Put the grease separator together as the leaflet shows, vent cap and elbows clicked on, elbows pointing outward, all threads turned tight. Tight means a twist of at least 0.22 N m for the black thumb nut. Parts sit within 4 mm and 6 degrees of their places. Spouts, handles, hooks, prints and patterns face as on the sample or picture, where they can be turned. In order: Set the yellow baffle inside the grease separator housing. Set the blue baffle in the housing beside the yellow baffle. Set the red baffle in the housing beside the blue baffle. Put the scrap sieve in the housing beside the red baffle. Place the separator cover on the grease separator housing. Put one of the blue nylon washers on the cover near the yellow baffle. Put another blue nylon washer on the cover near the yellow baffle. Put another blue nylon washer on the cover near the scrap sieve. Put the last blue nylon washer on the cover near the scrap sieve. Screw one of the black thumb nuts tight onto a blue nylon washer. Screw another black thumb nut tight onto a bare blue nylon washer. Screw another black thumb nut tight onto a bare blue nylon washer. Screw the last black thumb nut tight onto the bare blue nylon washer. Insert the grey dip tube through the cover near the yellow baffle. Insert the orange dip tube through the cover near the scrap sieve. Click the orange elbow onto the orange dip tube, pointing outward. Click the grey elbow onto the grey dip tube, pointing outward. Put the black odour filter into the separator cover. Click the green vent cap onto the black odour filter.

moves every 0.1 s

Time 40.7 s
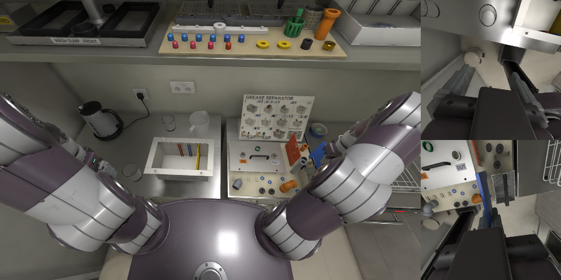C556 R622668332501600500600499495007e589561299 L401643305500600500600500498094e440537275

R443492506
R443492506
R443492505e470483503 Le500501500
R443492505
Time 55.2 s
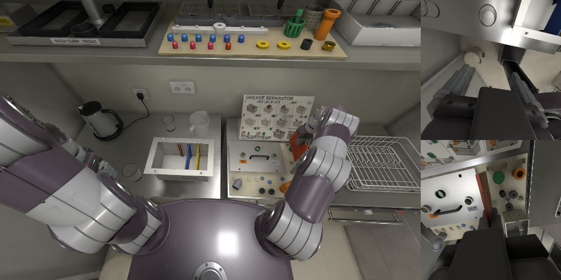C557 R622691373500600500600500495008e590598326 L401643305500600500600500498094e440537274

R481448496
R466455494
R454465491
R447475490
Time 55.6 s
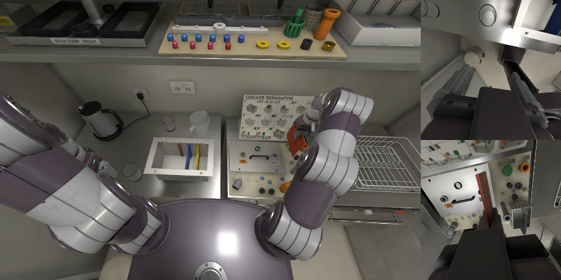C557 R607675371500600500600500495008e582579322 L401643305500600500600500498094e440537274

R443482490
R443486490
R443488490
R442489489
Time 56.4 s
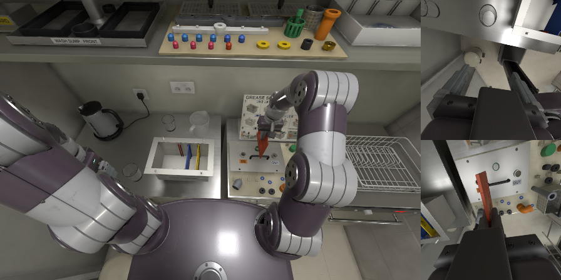C557 R563666364500600500600500495008e556560315 L401643305500600500600500498094e441537275

R443489490
R443489490
R443489490
R443489490
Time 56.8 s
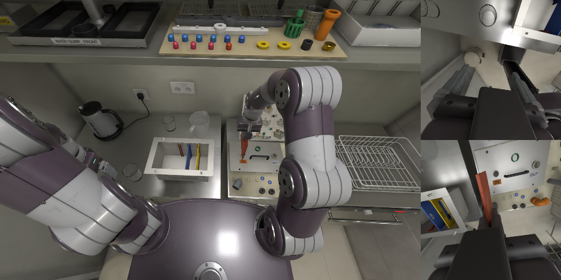C557 R536662360500600500600500495008e543555312 L401643305500600500600500498094e441538274

R442489489
R443489489
R443489490
R443490490
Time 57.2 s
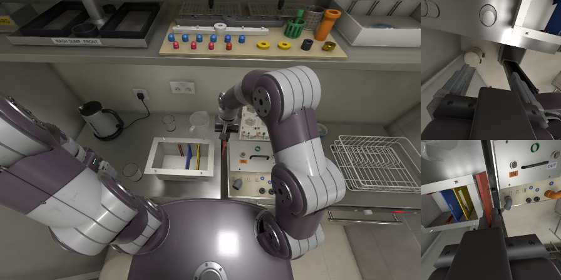C556 R513657356500600500600500495008e532554308 L401643305500600500600500498094e441538275

R443490490
R443491490
R444497490
R447505490499499501500
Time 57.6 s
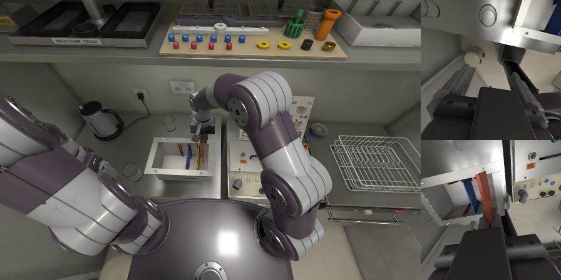C556 R489655352501600500600499496008e521555306 L401643305500600500600500498094e441538275

R462515493
R479520496
R492515498
hold
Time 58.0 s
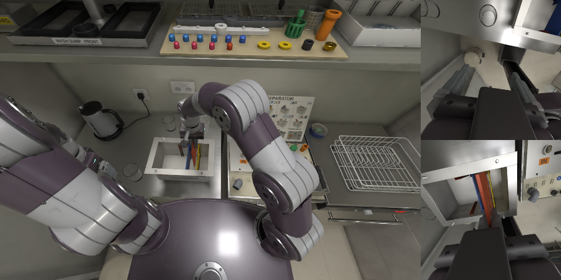C557 R481662350500600499600500496008e514561308 L402644305500600500600500498094e442538274

hold
hold
hold
hold
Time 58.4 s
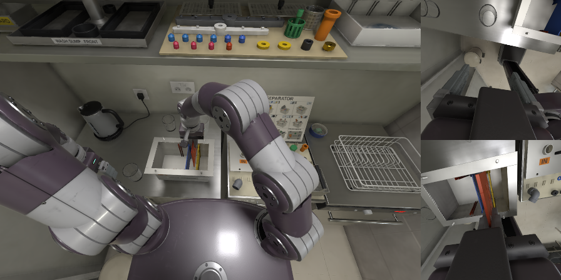C556 R481662350500600499600500496008e514561308 L401643305501600500600499498094e441538275

hold
R502499498
hold
hold
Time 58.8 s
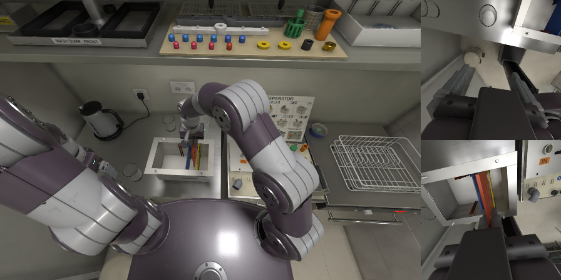C557 R481662350500600499600500496008e514561308 L401643305500600500600500498094e441538274

hold
hold
B500504500
B500515501
B499530501
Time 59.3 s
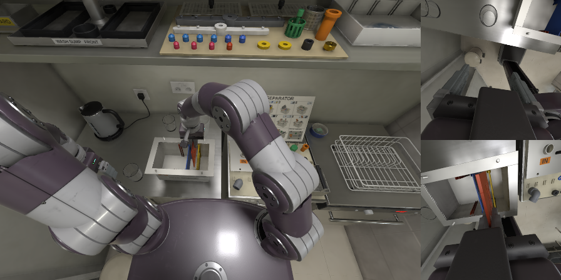C557 R480662350499600499600501496008e511561308 L401643305500600500600500498094e439538275

B498541502
B498546502
B499543502
B499534501
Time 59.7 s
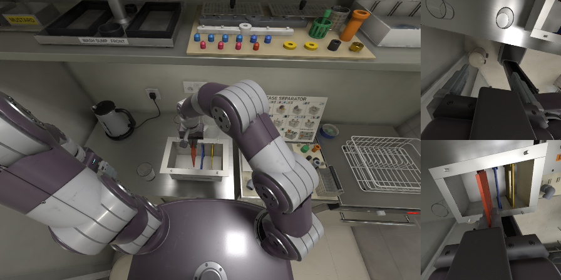C556 R481662350500600499600500496008e512561308 L401644305501600500600499498094e439538275

B499518501
R511498500
hold
hold
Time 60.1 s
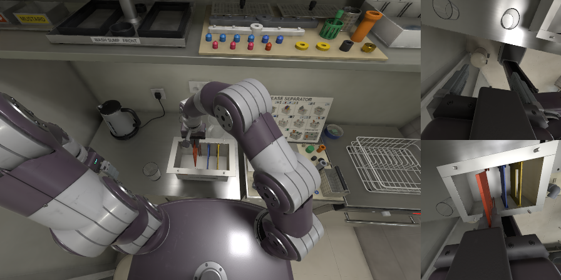C557 R483662350500600499600500496008e517561308 L403643305501600500600499498094e445537274

hold
hold
hold
hold
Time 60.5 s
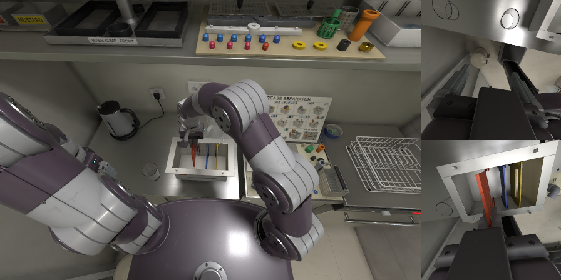C557 R481662350500600499600500496008e514561308 L401644305501600500600499498094e442538274

hold
hold
hold
R501500500
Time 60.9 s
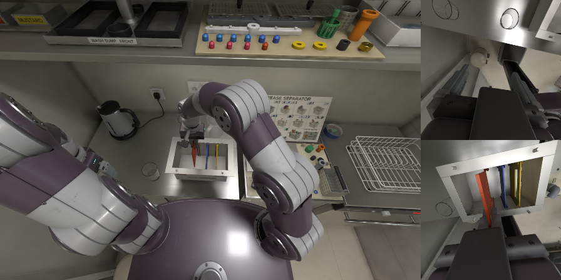C556 R481662350499600499600501496008e513561308 L401643305500600500600500498094e441538274

R500500501501501500500
R501500501
hold
hold
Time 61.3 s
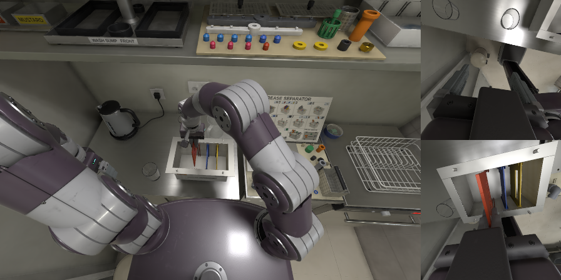C557 R481662351500600500600500495008e514561308 L401644305501600500600499498094e442538274

hold
hold
hold
hold
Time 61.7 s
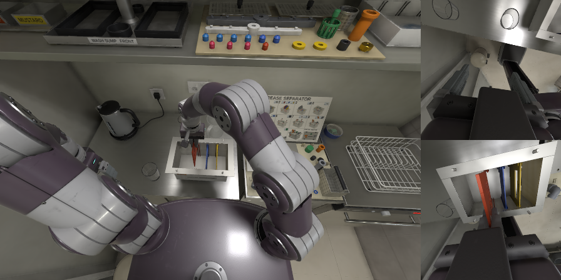C556 R481662351499600500600501495008e514561308 L401643305500600500600500498094e441538275

hold
hold
hold
hold
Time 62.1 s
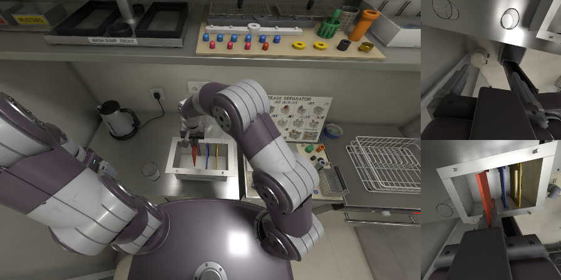C557 R481662351499600500600501495008e514561308 L401643305500600500600500498094e441538274

R501505499
R501510500
R502511500
R502509499
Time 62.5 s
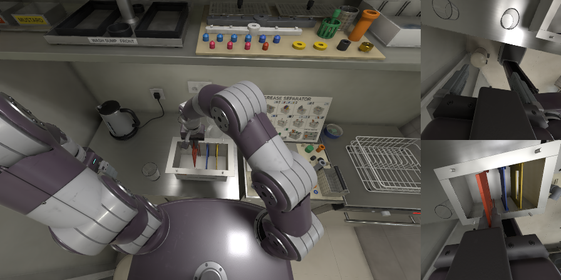C556 R481665351500600500600500495008e513563309 L401643305500600500600500498094e441538275

R501507499
R501506498
hold
hold
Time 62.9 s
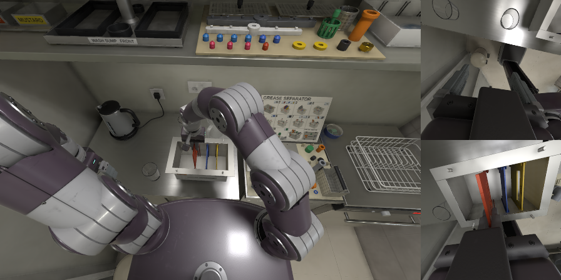C557 R481669351500600500600500495008e512565310 L401643305500600500600500498094e441538274

hold
R501513499
R502528499
R502539499
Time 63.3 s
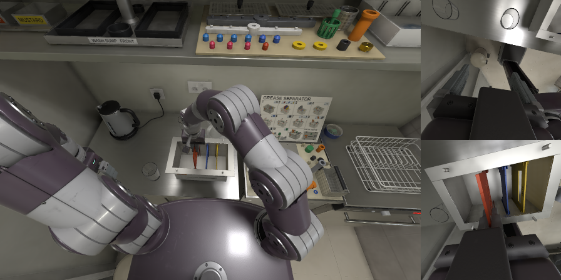C556 R481674351500600499600500495008e511568312 L401643305500600500600500498094e441538275

R501542499
R501544499
R502543498
R502538498
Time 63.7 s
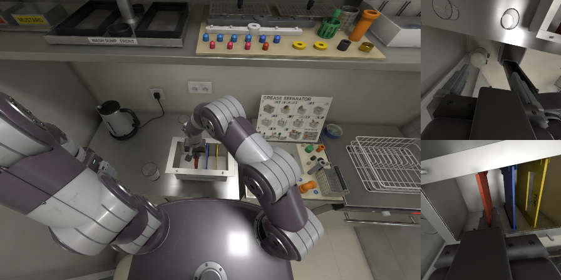C557 R481693351500600499600500495008e507580317 L401643305500600500600500498094e441538274

R502532498
R502523499
R502516499
R502508499
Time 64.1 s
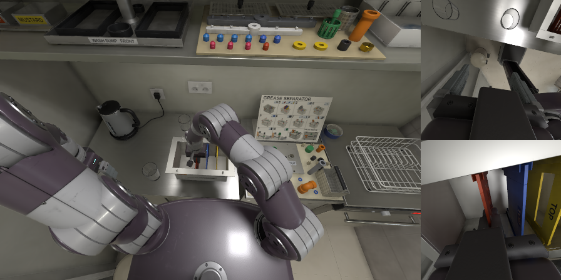C557 R482703351499600500600501495008e505589320 L402644305501600500600499498094e442538274

hold
hold
R502501498500500500521
hold
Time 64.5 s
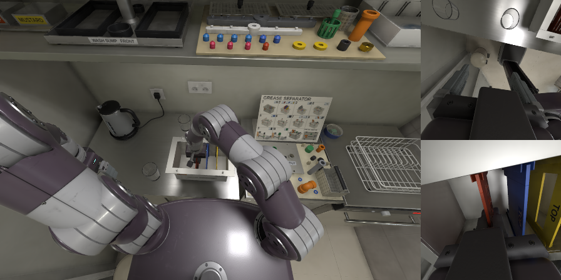C556 R481704351499600500600501495013e505589321 L402643305500600500600500498094e441538275

hold
hold
hold
hold
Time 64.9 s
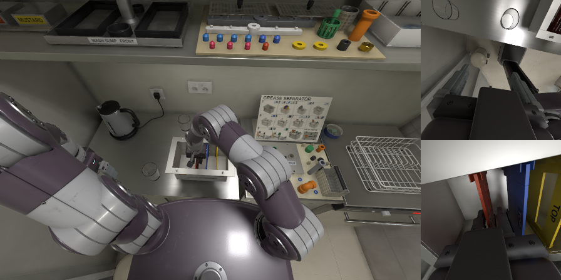C557 R482705351499600500600501495029e505589320 L401643305500600500600500498094e441538274

hold
R501488499500500500511
R501477500
R501468500
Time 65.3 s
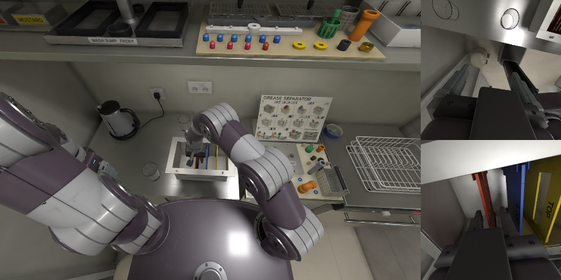C557 R482700351499600500600501495040e506586319 L401643305501600500600499498094e441538274

R503466499
R510463498
R521463497
R537472495
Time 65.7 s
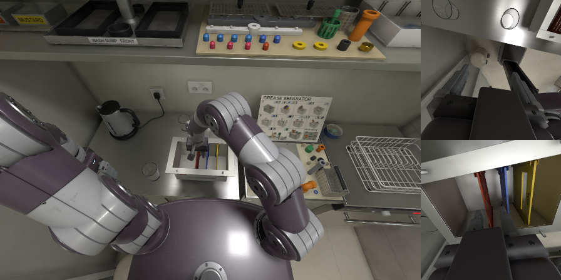C557 R484687351499600500600501496040e511574316 L401644305501600500600499498094e441538274

R549483493
R556492492
R557497492
R557500492
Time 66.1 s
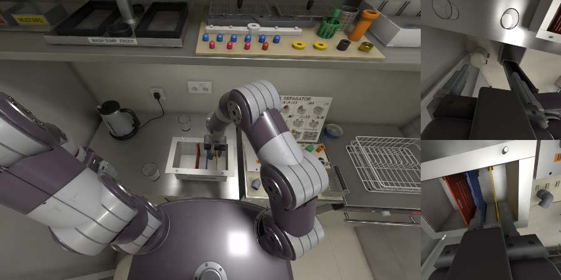C556 R507681348499600500600501496040e523565315 L401643305501600500600499498094e441538275

R556500493
R557500493
R557500493
R557500492
